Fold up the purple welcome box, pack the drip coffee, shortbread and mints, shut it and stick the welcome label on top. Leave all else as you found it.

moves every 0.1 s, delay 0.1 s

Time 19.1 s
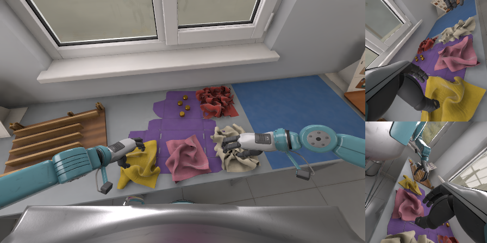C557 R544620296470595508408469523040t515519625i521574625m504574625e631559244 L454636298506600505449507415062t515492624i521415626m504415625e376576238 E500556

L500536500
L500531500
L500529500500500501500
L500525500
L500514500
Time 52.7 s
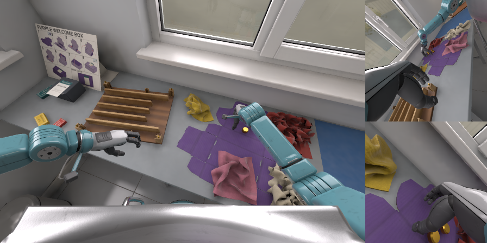C557 R566652348500600501533499594063t515506625i521584625m504584625e587602257 L452622301518598510415521452045t515483624i521423625m505423625e368556245 E500556

R496498474499502500500t500503500
R497500485
R499500495
hold
hold
hold
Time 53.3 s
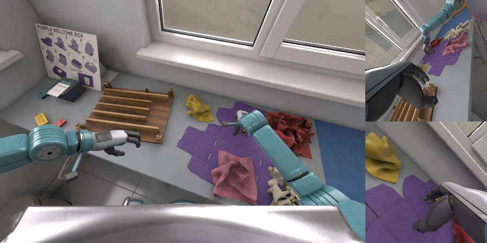C557 R564651341500600500534500594060t515509625i521585625m504584625e588603251 L452622301518598510415521452045t515483624i521423625m505423625e368556245 E500556

Rt516507501i501510499m500504501
Rt543531493i502528494m500519502
Rt554554477i504545483m500544495
Rt538571460i505546475m501553485
Rt502569454i503528482m501542481
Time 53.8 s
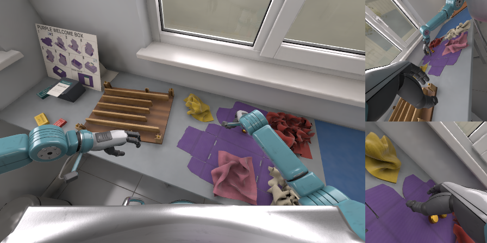C557 R564651341500600500534500594054t572557606i525628611m504626622e588603252 L452622301518598510415521452045t515483624i521423625m505423625e368556245 E500556

Rt484547468i502512490
Rt482523485i501505494m500510491
Rt491506497m500507493
R500501500500500498500t496502500i500503496m500506494
R501505502501501492500
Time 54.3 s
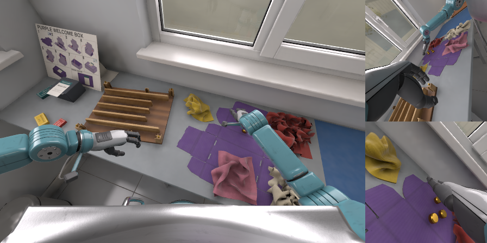C557 R564651341501600500534500594028t557604574i527642598m504651604e588603252 L452622301518598510415521452045t515483624i521423625m505423625e368556245 E500556

R502510504502501485500m500502498
R503514506502501479500
R504518507502502477500
R503522506502501481500
R502525504502501487500
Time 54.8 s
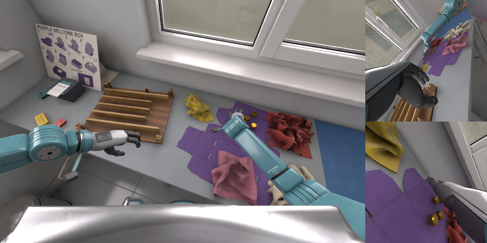C557 R568659344534594502534485593029t556604574i527643597m504653602e579605256 L452622301518598510415521451045t515483624i521423625m505423625e368556245 E500556

R501524501501500493500
R500519501e495499505
R500511500
hold
hold
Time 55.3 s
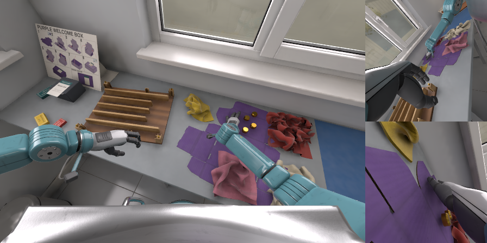C557 R568667344540592503533482593029t556604574i526643597m504653602e575605259 L452622301518598510415521452045t515483624i521423625m505423625e368556245 E500556

hold
R499500497
R498500493
R497500491
R497500491
R497500492
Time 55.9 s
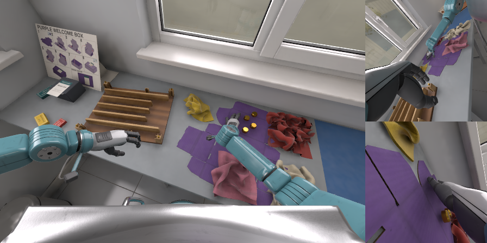C557 R567667342540592503533482593029t556604574i526643597m504653602e576606257 L452622301518598510415521452045t515483624i521423625m505423625e368556245 E500556

R497501492
R497500492
R497500492
hold
hold
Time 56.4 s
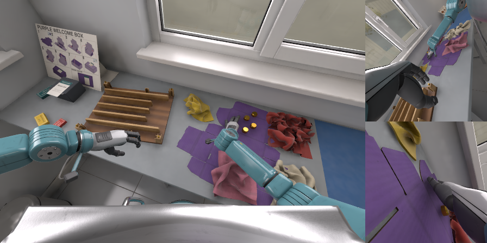C557 R566667337540592503533482593029t556604574i526643597m504653602e576607253 L452622301518598510415521452045t515483624i521423625m505423625e368556245 E500556

hold
R499501500501500505500
R499502499502499510500
R500502499502498512500
R500502499501498511500
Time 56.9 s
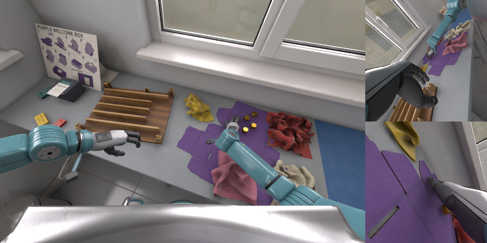C557 R565668337531595505534484593029t556604574i526644596m504653602e580607250 L452622301518598510415521452045t515483624i521423625m505423625e368556245 E500556

R499502499500499507500i501499501
hold
Ri501498502
hold
Ri502498503m501499502
R499502496
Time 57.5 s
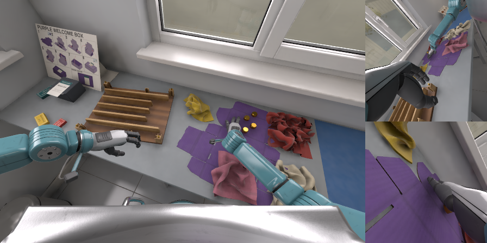C557 R564668337523597507534485593030t556604574i526644595m504654601e581607249 L452622301518598510415521452045t515483624i521423625m505423625e368556245 E500556

R497502493
R497502491
R497502491m500499501
R497502490
R496502490499500500500
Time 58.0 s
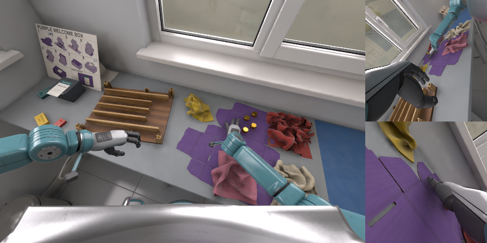C557 R563668333523597507534485593031t556604574i528645595m505655601e582607246 L452622301518598510415521452045t515483624i521423625m505423625e368556245 E500556

R496502490i500497503m500498502
R497502491m500498503
Ri499497504m500497503
Ri499496505
Rm500499501
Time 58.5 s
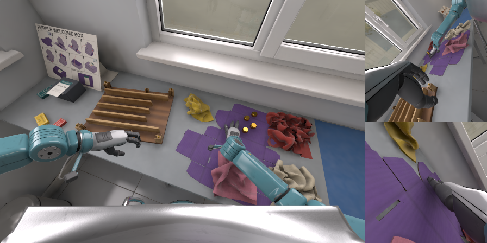C557 R562668330523597508534485593030t556604574i527645596m504654601e582608244 L452622301518598510415521452045t515483624i521423625m505423625e368556245 E500556

Rm500498502
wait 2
R501495503
R504488511i500497503
R510489528e503494523
R515495541i500502498m500501499e499491533
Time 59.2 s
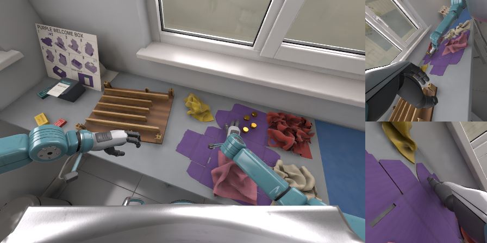C557 R563665334523597507534485593027t556604574i527641600m504652603e582606248 L452622301518598510415521452045t515483624i521423625m505423625e368556245 E500556

R516500542i500503497e496491533
R514503535
R509509522
R504513510
R501510502
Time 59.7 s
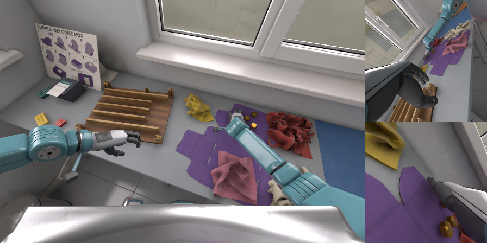C557 R570667351523597506534486593029t556604574i527644597m504653602e579603261 L452622301518598510415521452045t515483624i521423625m505423625e368556245 E500556

Ri501501499
hold
hold
Ri501499501m501498502 B499500500
Ri501498502 B492503500
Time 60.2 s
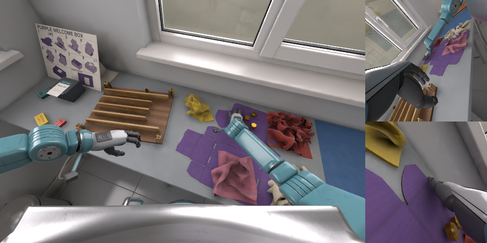C557 R570668351523597508534485593031t556604574i527646594m504654600e579603261 L452622301518598510415521452045t515483624i521423625m505423625e368556245 E500556

Ri501498501m501498503 B479509500
B465514500
Ri500496504 B455518500
Ri500495505 B451520500
Ri500495506m501498502 B451520500
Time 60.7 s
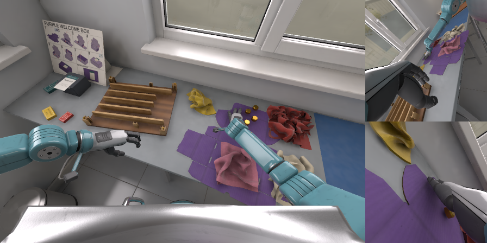C557 R570668352523597508534485593031t556604574i527645594m504655600e579603261 L452622301518598510415521452045t515483624i521423625m505423625e368556245 E500556

Ri500495506m501498502 B457518500
Rm501498502 B467513500
Ri500496504m501497503 B480508500
hold
hold
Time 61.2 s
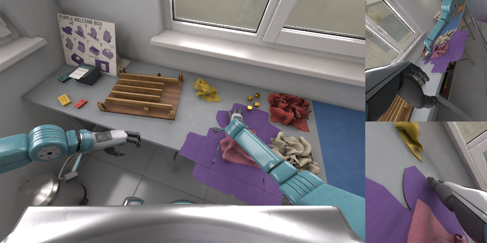C557 R570668352523597508534484593029t556604574i527643597m505653602e579603262 L452622301518598511415521452045t515483624i521423625m505423625e368556246 E500556

Ri500497504m500498502
hold
hold
Ri501498502
hold
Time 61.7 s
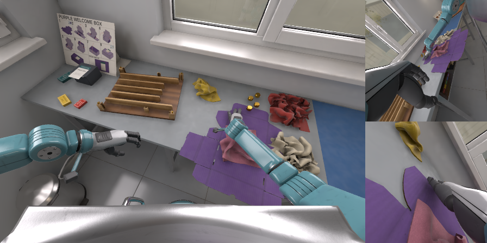C557 R570668352523597509534484593028t556604574i526643598m505653603e579603261 L452622301518598511415521452045t515483624i521423625m505423625e368556245 E500556

Ri501499502
Ri501498502
Ri501498502
R500500500500500500500
R496500494
R491501484m500499502
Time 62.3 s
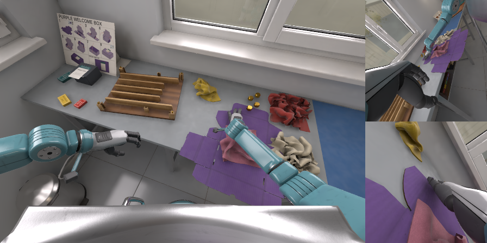C557 R570668351524597510534483593028t556604574i527643598m505652603e579604259 L452622301518598510415521452045t515483624i521423625m505423625e368556245 E500556

R487502479
R486502477i500499501m500500501
R486502477m499500500
R487502477i500499501m500498502
R490502484m500495505
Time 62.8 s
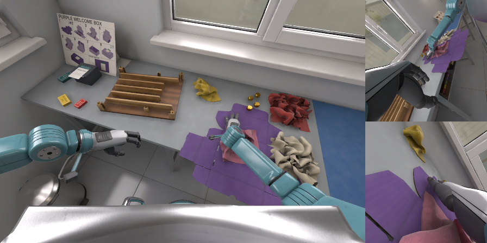C557 R564668342523597509534483593029t556604574i527643597m504653603e579606252 L452622301518598510415521452045t515483624i521423625m505423625e368556245 E500556

R495502492m501500499
Rm501501498
Ri500500501m501502497
Rm501502497
Rm502501497
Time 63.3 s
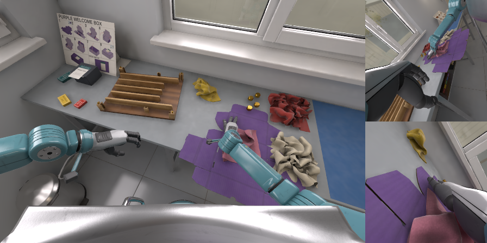C557 R561668338524597510534482593028t556604574i527643597m503652604e579607249 L452622301518598510415521452045t515483624i521423625m505423625e368556245 E500556

Ri499500500m502501497
R500496499i500500499m502501496
R500487499
R500474497499498501500i500500499
R499465493499494501500m499501500e521495494
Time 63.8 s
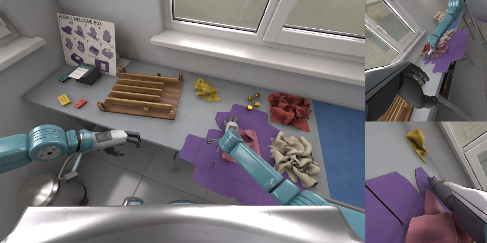C557 R561666338523597509534483593029t556604574i527643597m505652602e579607249 L452622301518598510415521452045t515483624i521423625m505423625e368556245 E500556

R499461484500488502500m499498503e533491487
R498461475500481503500m499498503
R496465469499475504500m500500501
R495469466499471504500
R495473464499469505500m500501499
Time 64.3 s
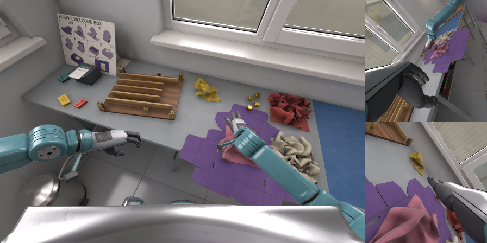C557 R559645326515598515503485599029t556604574i527643597m505653602e603598238 L452622301518598510415521452045t515483624i521423625m505423625e368556245 E500556

R496476464499469506500
R496479465499469506500
R495480465499470505500
R495482465499470505500
R496483466499471506500
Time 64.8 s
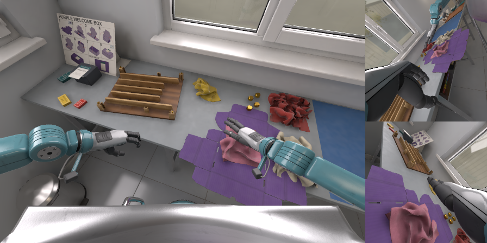C557 R556633307497598517450483585029t556604574i526643597m504653602e627571233 L452622301518598510415521452045t515483624i521423625m505423625e368556245 E500556

R497485470499474505500
R497487474499477504500
R498492483500485503500
R500496493500494502500
hold
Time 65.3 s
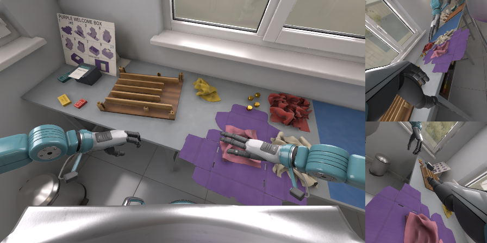C557 R554626294485598514423480561029t556604574i526643597m504653602e633554236 L452622301518598510415521452045t515483624i521423625m505423625e368556245 E500556

hold
hold
Rt507496501i500499501
Rt526473512i498496504m500496503
Rt527439529i496491508m500489506
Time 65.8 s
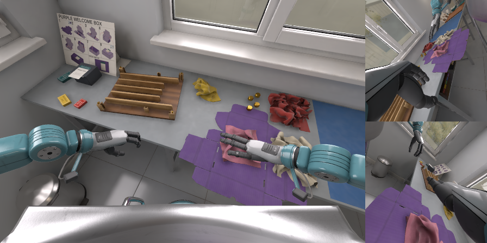C557 R554626294484598513423479560034t564598577i526642598m504652603e634553236 L452622301518598510415521452045t515483624i521423625m505423625e368556245 E500556

Rt502409539i495489509m500483506
Rt457396528i497491506m500485502
Rt437415508i498495503
Rt447448492m500494499
Rt472476489
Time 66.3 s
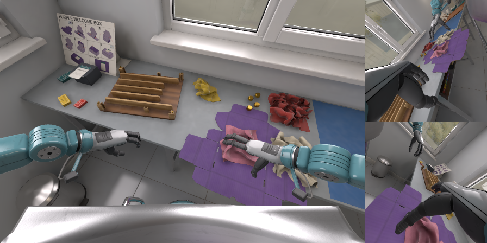C557 R554626294484598513423479560096t527473613i521630607m505633608e634553236 L452622301518598510415521452045t515483624i521423625m505423625e368556245 E500556

Rt489491493
hold
B499494492
B496484477
B492474460
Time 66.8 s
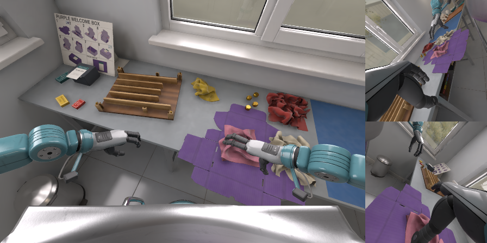C557 R554626294484598513423480560096t516464606i521630607m505630608e634553237 L453622301518598510415521452045t515483624i521423625m505423625e368556244 E500556

B489465447
B488459440
B487457437
B487460440
B489466448
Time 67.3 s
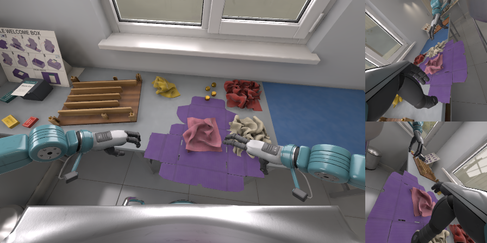C557 R554626294484598513423479560096t516464606i521630607m505630608e633553236 L452622301518598510415521452045t515483624i521423625m505423625e368556245 E500556

B492474460
B496484475
hold
hold
hold
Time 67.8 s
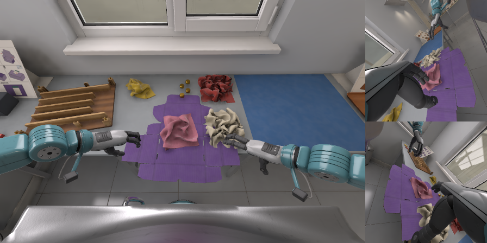C557 R554626294484598513423479560096t516464606i521630607m505630608e634553236 L452622301518598510415521451045t515483624i521423625m505423625e368556245 E500556

hold
hold
hold
hold
hold
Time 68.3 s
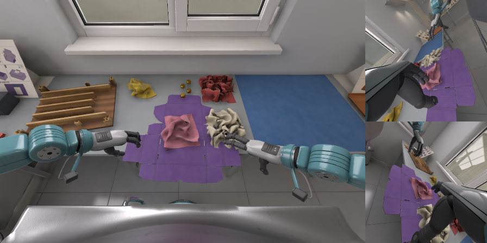C557 R554626294484598513423479560096t516464606i521630607m505630608e634553236 L452622301518598510415521451045t515483624i521423625m505423625e368556245 E500556

hold
R501503497505494495500t499503504i500496504m500496504 L494505496505506505500t500496500i500503500m499503500
R502507493510488489500t499509508i500490508m500491508 L488510491511512510500t500495500i500504500m499504500
R503510489513484484500t500511509i500487510m500489510 L484514487515516514500i500504500
R503511487515481482500t500510507i500487509m500488509 L483516485516518516500t500496500i500504500m500504500
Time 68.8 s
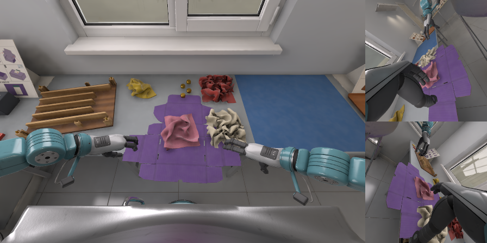C557 R555628292492597521415483549096t515469612i521624612m505625613e634553236 L449625299510598519408517464038t515480624i521426625m504426625e368555244 E500556

R503512486516480481500t500508505i500488508m499488508 L484517484517520517500t500497500i500504500m500504500
R502514485516479480500t500505503i500488507m499487507 L486519482518521518500i500502500m501500500
R501515484516480480500t500504502i500489506m500488505 L488519481519520518500t501486497i500508498m500504499
R500516483517480480500t500503502i500488504m500488503 L491519480519520518500t500497499i500501500m500501500
R499517481517480480500t500506503i500489502m500489501 L496520480519519518500t501488497i500508498m500505499
